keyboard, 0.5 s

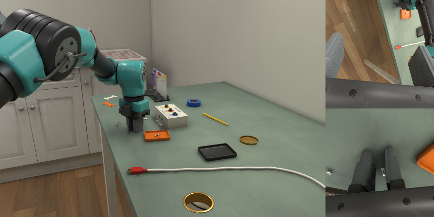R -99 382 849, 0 100 0, 80 0 -60, 17. L -437 46 693, 49 74 46, 87 -47 -17, 94. Camera 394, 0 35 94, 100 1 0

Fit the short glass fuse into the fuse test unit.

R> r1 x17
